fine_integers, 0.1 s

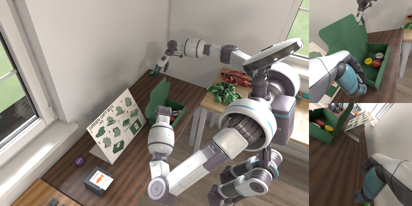R 900 -328 121, 17 -5 -98, 20 98 -1, 70, tips 21 13 153, 30 103 154, 6 103 154. L 556 98 116, -8 -12 -99, -84 55 0, 43, tips 21 -25 153, 30 -88 155, 5 -90 154. Base. Camera -73 1025 1361, 44 -57 -69, -79 -62 1
90025,-32820,12116,2965,29504,-475,7043,2102,1254,15285,2986,10342,15443,584,10332,15431,55604,9805,11565,14367,-26535,999,4331,2113,-2491,15327,2965,-8772,15486,519,-8952,15420,0,0,0

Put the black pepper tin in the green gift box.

89986,-32810,12093,2965,29503,-465,7094,2107,1278,15296,2980,10413,15455,588,10348,15432,56636,4927,11092,14379,-26581,1030,2839,2316,-4485,14927,2919,-7401,15192,564,-8355,15252,-6,0,-1
